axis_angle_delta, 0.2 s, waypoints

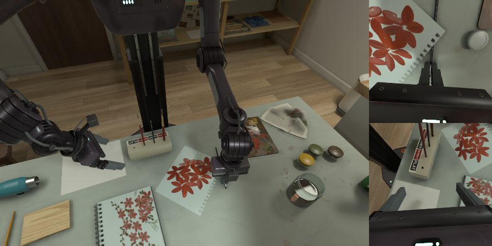R 396 -189 114, -21 52 -83, 93 37 0, 110. L 538 158 12, 0 0 -100, 18 98 0, 3. Base. Camera 808 -70 658, -64 19 -74, 28 96 1

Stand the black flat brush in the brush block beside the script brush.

right position: 0.0 0.0 0.0
left position: 0.4 2.4 1.3; rotation: -0.87 0.12 -0.47 0.1; gripper: 0.0
base: 0.0 0.0 0.0
